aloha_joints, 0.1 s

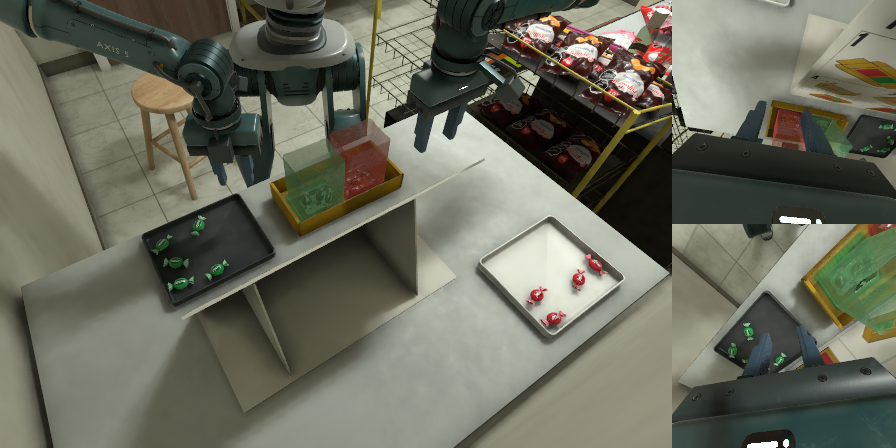R joints 97 35 -112 113 88 -70 -99, 399 -119 121, 0 1 -100, 8 100 1, 36. L joints 81 51 -76 111 -93 99 84, 426 213 209, 0 0 -100, 42 -91 0, 49. Torso joints 428. Base. Camera 903 -4 652, -59 7 -81, 11 99 1
[1.408, 0.890, -1.324, 1.940, -1.622, 1.724, 1.471, 0.44, 1.694, 0.610, -1.962, 1.964, 1.539, -1.229, -1.719, 0.33, 0.428, 0.000, 0.000, 0.000]

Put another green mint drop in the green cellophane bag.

[1.410, 0.889, -1.324, 1.940, -1.621, 1.726, 1.471, 0.44, 1.647, 0.736, -2.021, 1.942, 1.466, -1.177, -1.757, 0.33, 0.427, 0.000, 0.000, 0.000]
